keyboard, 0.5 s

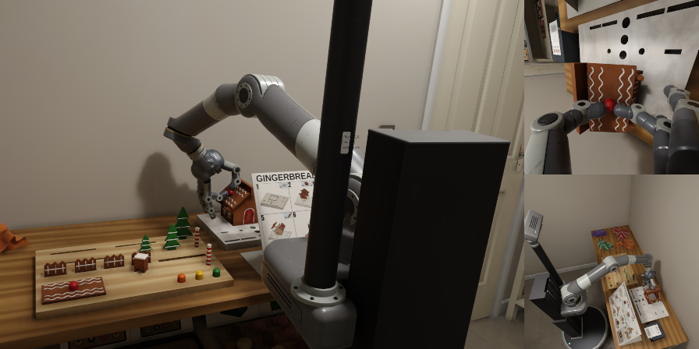R -77 468 1452, 58 77 28, -68 64 -36, 11, tips 0 -20 158, 30 96 176, 0 14 160, -30 95 176. Base. Camera 594, 2 26 96, 100 -7 0

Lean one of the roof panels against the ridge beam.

> a5 r7 s2 z8 thumb 0 -11 3 middle 0 14 5
